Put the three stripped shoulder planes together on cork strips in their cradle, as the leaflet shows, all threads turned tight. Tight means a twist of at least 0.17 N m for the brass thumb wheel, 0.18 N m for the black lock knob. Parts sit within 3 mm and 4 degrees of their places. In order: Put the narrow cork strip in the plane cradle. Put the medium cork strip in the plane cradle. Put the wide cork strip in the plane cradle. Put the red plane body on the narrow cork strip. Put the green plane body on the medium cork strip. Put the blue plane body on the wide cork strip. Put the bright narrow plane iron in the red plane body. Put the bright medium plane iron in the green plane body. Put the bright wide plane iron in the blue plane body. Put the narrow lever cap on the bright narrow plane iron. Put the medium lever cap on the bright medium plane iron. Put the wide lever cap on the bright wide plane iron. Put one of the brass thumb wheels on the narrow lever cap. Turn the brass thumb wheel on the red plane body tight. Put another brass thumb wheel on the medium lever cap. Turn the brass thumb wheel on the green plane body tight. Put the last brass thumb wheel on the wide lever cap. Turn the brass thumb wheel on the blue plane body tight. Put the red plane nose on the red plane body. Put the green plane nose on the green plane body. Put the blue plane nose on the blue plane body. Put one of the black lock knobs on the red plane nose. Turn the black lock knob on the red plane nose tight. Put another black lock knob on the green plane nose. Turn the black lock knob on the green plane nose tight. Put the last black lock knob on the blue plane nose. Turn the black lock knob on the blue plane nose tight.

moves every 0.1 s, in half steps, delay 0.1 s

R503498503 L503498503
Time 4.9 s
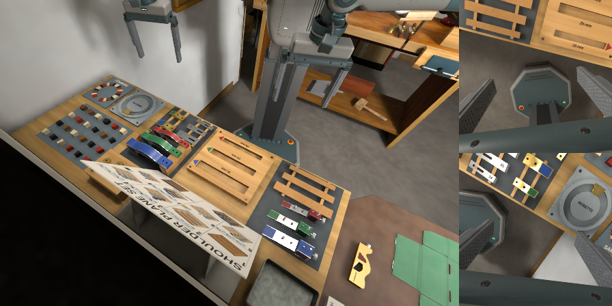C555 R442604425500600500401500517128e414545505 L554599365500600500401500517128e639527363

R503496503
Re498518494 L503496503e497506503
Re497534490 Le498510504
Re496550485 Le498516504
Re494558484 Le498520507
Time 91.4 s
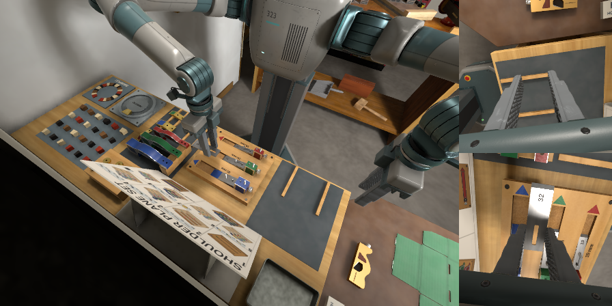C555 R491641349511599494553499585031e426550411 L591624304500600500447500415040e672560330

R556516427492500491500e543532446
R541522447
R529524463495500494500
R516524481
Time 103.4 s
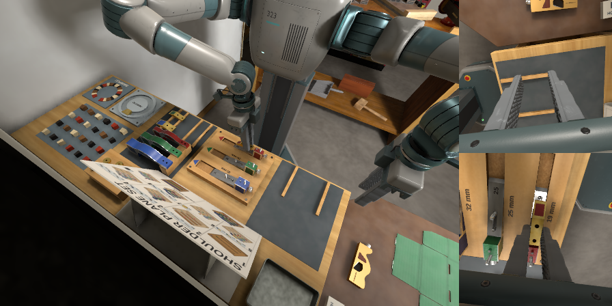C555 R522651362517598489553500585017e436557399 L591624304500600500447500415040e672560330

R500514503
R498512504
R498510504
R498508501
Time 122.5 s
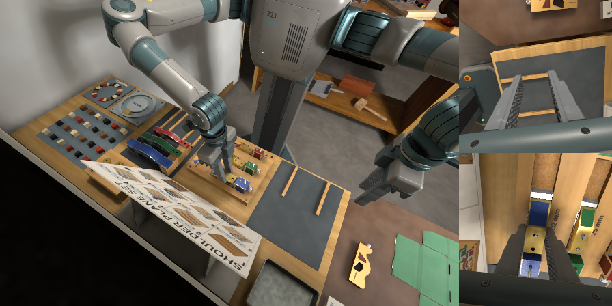C555 R502654333517598489553500585030e433565400 L591624304500600500447500415040e672560330

R500504503
hold
hold
R500500503499500498510
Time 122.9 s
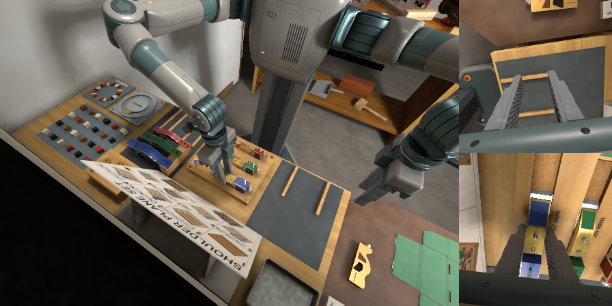C555 R502655333517598489553500585030e434565399 L591624304500600500447500415040e672560330

R500500503500500500508
hold
R500498503500500500500
R500494503
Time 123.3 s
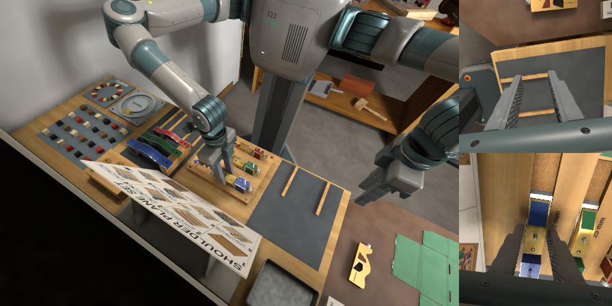C555 R502655333517598489553500585038e434566399 L591624304500600500447500415040e672560330

R498484504
R494470505500498500500
R478458511501488502500e489472515
R454452520503476503500
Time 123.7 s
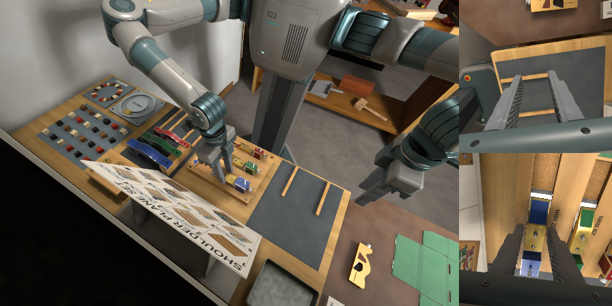C555 R502652333518598489553500585038e433565400 L591624304500600500447500415040e672560330

R422454532502460506500
R399462541504448507500
R384472545503440510500
R378480548503438510500
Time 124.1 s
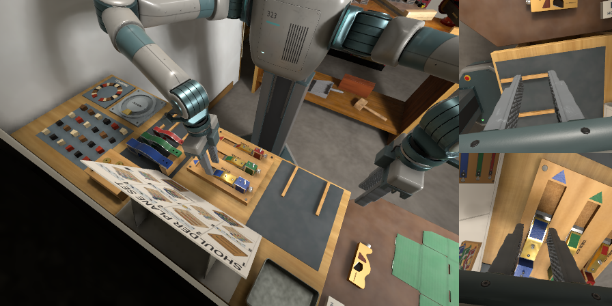C555 R489645338516599494531500595038e428560406 L591624304500600500447500415040e672560330

R378486548503438513500
R377490549500438513500e463494552
R377490546500436513500
R374492543499438511500
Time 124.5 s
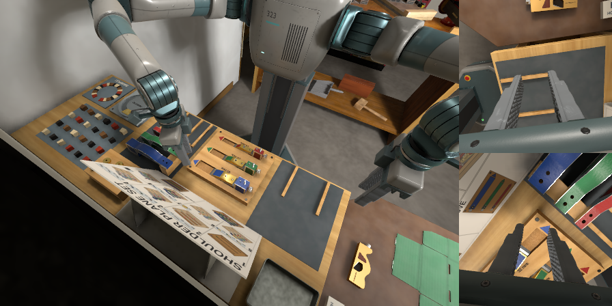C555 R467643345510599500494501600038e420560416 L591624304500600500447500415040e672560330

R373492539499440511500
R372492532496444511500
R371490520496448511500
R370488507496456508500e483500535
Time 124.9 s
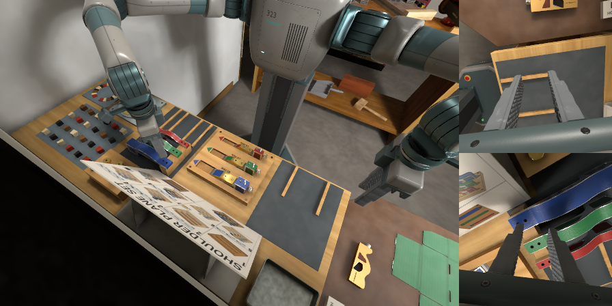C555 R446642351504600501460501591038e413559427 L590624304500600500447500415040e672560330

R373488489498466507500
R378488470498478504500
R393494457
R412504454500496503500
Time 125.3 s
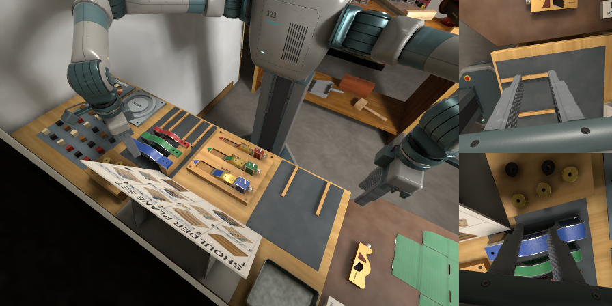C555 R424640348501600500443501582038e410560432 L590624304500600500447500415040e672560330

R435518463
R457526474
R476526487
R489522493
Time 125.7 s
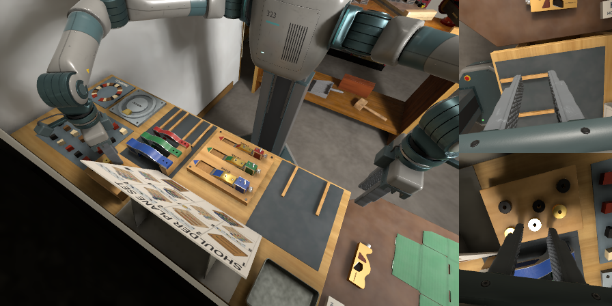C555 R413643341501600501442500581038e413563426 L590624304500600500447500415040e672560330

hold
hold
hold
hold
R503504503500500500496
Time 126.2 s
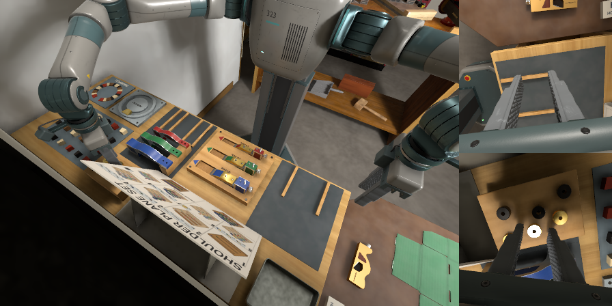C555 R412645340500600500442500581038e413565425 L590624304500600500447500415040e672560330

R504512502
R504518502
R504522502
R501520502
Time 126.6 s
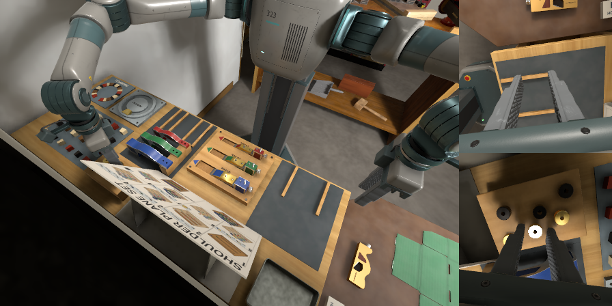C555 R413647340500600500442500581034e414566425 L590624304500600500447500415040e672560330

R501514502
R500506503
hold
hold
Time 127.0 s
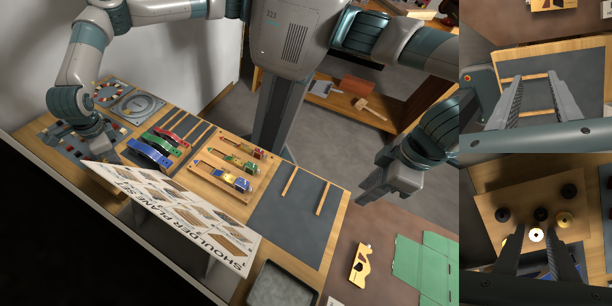C555 R413650340500600500442500581034e414567424 L590624304500600500447500415040e672560330

hold
R500498503500500500466
hold
hold
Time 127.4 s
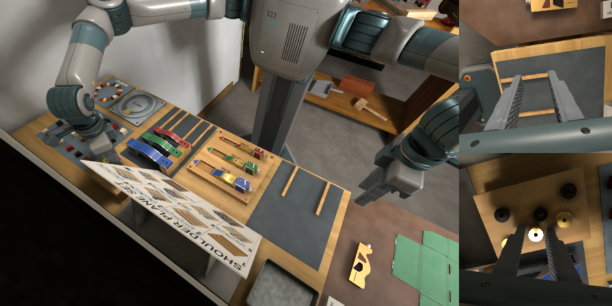C555 R413650340500600500442500581021e414567425 L590624304500600500447500415040e672560330

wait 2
R503486503
R509472505498496501500
R529460510497484500500
R554458515500470500500
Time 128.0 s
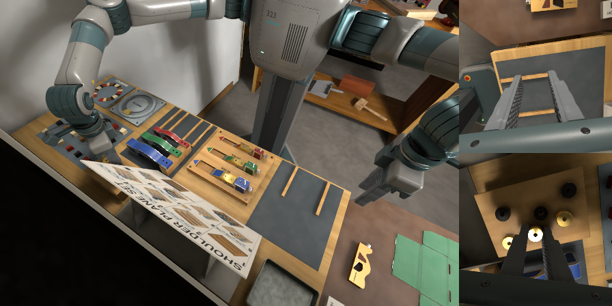C555 R413649340500600500442500581021e413567425 L590624304500600500447500415040e672560330

R585466520502454499500e501474504
R607474525502442499500
R621486529502434499500
R627494529502432499500
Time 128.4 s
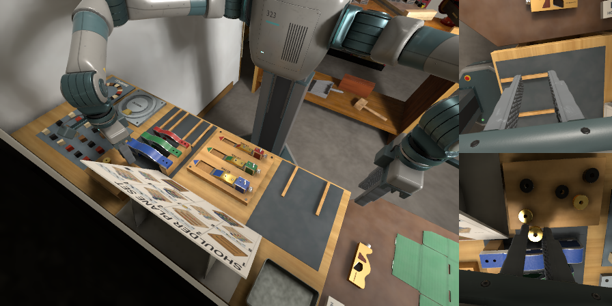C555 R425643343499600500424500565021e413562427 L590624304500600500447500415040e672560330

R627500529500432497500
R627502529500432497500
R627502529500430497500
R628502531502430499500e522494464
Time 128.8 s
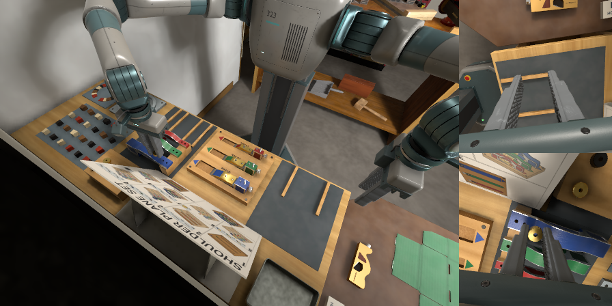C555 R447642348500600500405500530021e414561426 L591624304500600500447500415040e672560330

R628502531500430500500
R628502531500432500500
R627502529500432497500
R627502529502432499500
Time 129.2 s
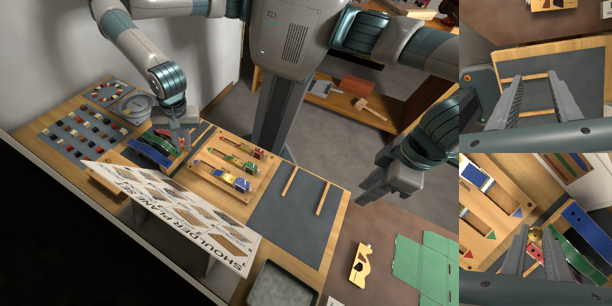C555 R469643353499600500401499489021e418560419 L591624304500600500447500415040e672560330

R625502531502430499500
R625502531500430500500e552496435
R625502531500432497500
R625502531500432497500
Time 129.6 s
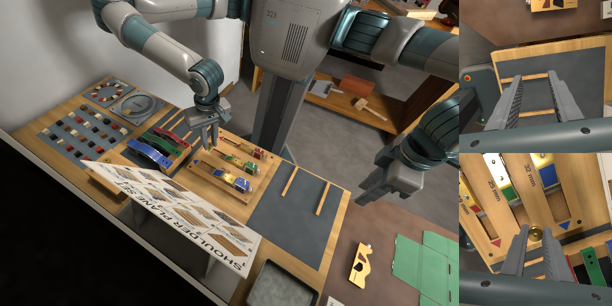C555 R490644358499600500414499449021e425560409 L591624304500600500447500415040e672560330

R615504528500438497500
R600508526500446500500
R576512519500458500500
R557516515500468500500
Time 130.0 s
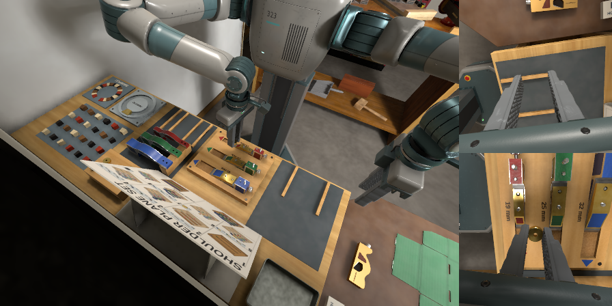C555 R511645363500600500439500421021e436560398 L591624304500600500447500415040e672560330

R536516512499480498500
R521514509499488498500
R509508505
R503504503
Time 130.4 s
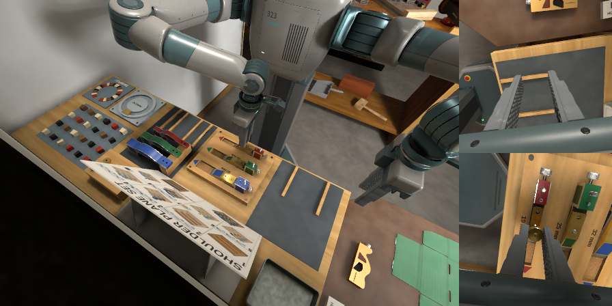C555 R519647364500600500451500413021e441562394 L591624304500600500447500415040e672560330

hold
hold
hold
R501506502500494500500
R501512502500490500500
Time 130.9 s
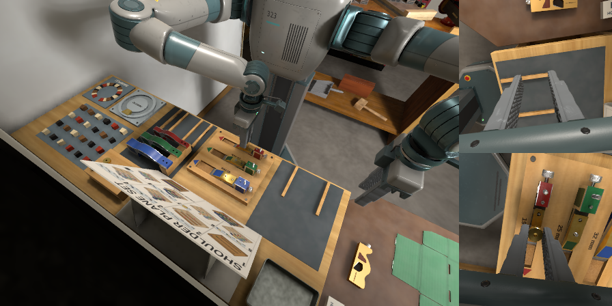C555 R519648364500600500452500412021e441563393 L591624304500600500447500415040e672560330

R501516502500490500500
R500512503
R501508502
hold
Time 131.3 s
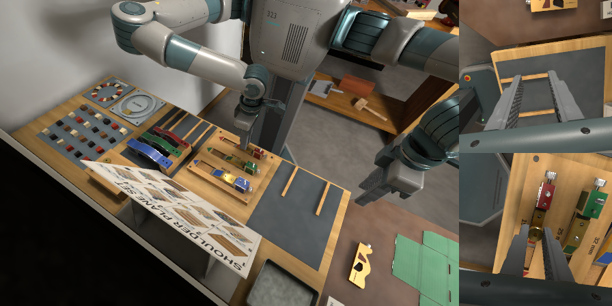C555 R519651364500600500456500410021e441565393 L591624304500600500447500415040e672560330

R501502502
R500502503
R500504503
hold
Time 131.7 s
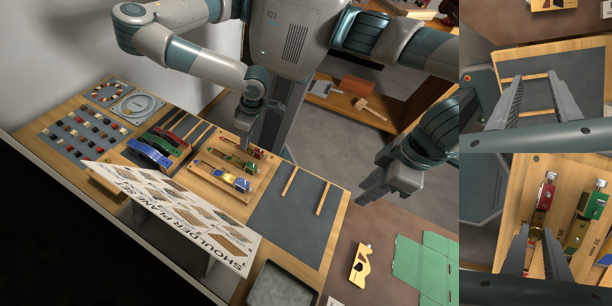C555 R519651364500600500457500410021e442565393 L591624304500600500447500415040e672560330

R498502501
hold
hold
hold
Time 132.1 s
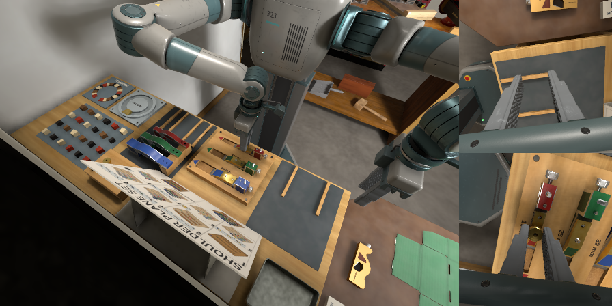C555 R519652364500600500457500410021e441566393 L591624304500600500447500415040e672560330

R500498503500546500500
R500498503500594500500e502502499
R500498503500628500500
R500498503500638500500
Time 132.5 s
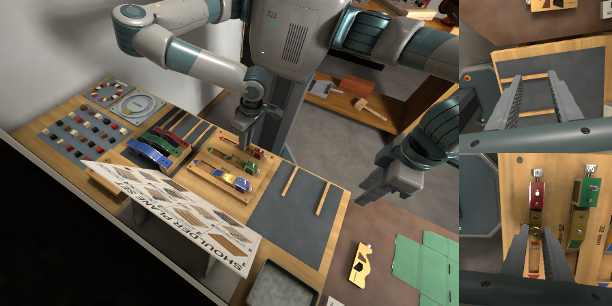C555 R519652364500600500430500428021e441566393 L591624304500600500447500415040e672560330

R500498503500640500500e502502499
R500498503500640500500
R500500503500640500500
R500500503499640498500
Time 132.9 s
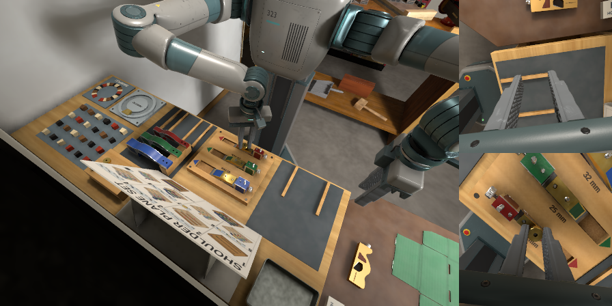C555 R519652364499600500400499503021e442566393 L591624304500600500447500415040e672560330

R500498503499640498500e497504503
R501498502499640498500
R501498502502640499500
R503498503499640498500
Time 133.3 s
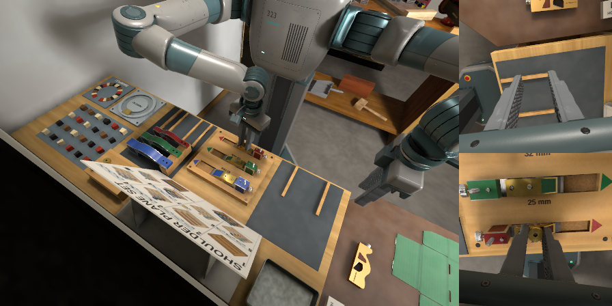C555 R519652364499600500435500576021e441567393 L591624304500600500447500415040e672560330

R503500503499640498500
R503500503499640498500e498506501
R501498502499642498500
R501498502499642498500
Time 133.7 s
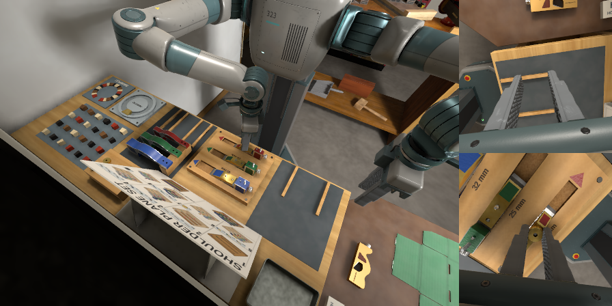C555 R519652364500600500513500599021e441568393 L590624304500600500447500415040e672560330

R503498500500642500500
R503500500499640498500
R503500500499640498500e500504500
R503500500499640498500
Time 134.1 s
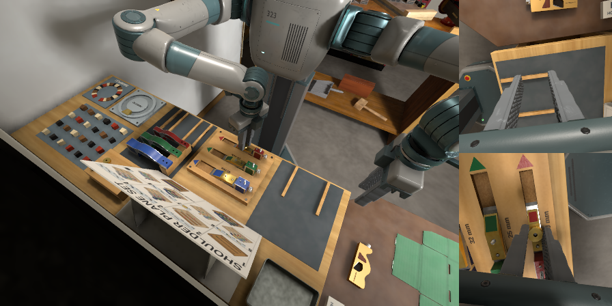C555 R519652365500600501583500556021e441569393 L590624304500600500447500415040e672560330

R503498500500640500500
R501498502500640500500
R500500500500640500500
R500500500498642501500
